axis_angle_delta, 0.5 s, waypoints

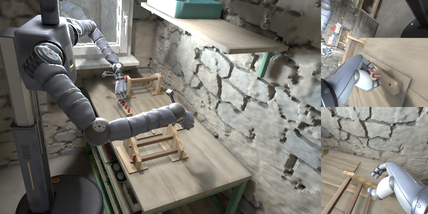R 631 -157 234, -18 52 -84, 94 34 0, 36, tips 15 21 124, 24 73 125, 7 72 125, -10 40 66, -21 39 60. L 362 305 70, 34 -5 -94, 13 99 0, 13, tips 15 -27 124, 15 -66 126, 6 -44 74, -10 -40 66, -21 -39 59. Base. Camera 368 -1132 907, 14 85 -51, 99 -10 12

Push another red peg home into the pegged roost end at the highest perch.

right position: 0.0 0.0 0.0; gripper: 3.7; thumb: 0.0 -0.1 0.0; index: 0.0 0.1 0.0; middle: 0.0 0.0 0.0; ring: 0.0 0.0 -0.1; little: 0.0 0.0 0.0
left position: 0.2 -0.1 -0.4; rotation: 0.29 0.48 -0.83 0.3; gripper: 0.6; thumb: 0.0 -0.5 0.1; index: 0.0 0.6 0.0; middle: 0.0 0.0 0.0; ring: 0.0 0.0 0.0; little: 0.0 0.0 0.0
